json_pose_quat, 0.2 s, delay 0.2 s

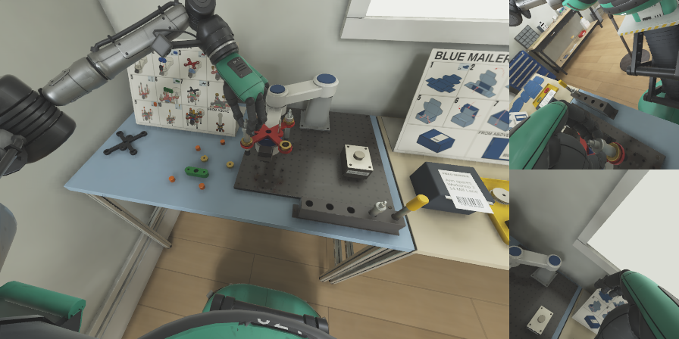R 478 -213 498, 0 -1 -100, 100 0 0, 96, tips 15 -12 123, 21 106 124, 4 106 125, -13 107 122, -28 104 102. L 472 108 198, -1 -3 -100, 51 86 -3, 13, tips 15 -33 124, 24 -63 125, 6 -60 125, -10 -42 56, -22 -42 51. Base. Head 11 45. Camera 139 16 481, 59 14 -80, 19 -98 -3
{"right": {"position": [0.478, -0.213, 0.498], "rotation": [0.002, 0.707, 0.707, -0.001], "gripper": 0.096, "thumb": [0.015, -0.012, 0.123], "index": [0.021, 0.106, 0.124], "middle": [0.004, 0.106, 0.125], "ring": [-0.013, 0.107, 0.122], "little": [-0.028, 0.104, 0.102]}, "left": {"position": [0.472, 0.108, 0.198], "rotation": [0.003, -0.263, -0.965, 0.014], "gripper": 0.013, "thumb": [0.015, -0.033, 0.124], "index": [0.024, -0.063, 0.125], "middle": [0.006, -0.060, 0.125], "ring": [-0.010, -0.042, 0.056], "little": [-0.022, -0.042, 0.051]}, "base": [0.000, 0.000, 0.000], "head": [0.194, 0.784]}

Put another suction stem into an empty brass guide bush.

{"left": {"position": [0.471, 0.108, 0.170], "rotation": [0.002, -0.263, -0.965, 0.014], "gripper": 0.000, "thumb": [0.016, -0.044, 0.121], "index": [0.023, -0.058, 0.123], "middle": [0.006, -0.055, 0.123]}}
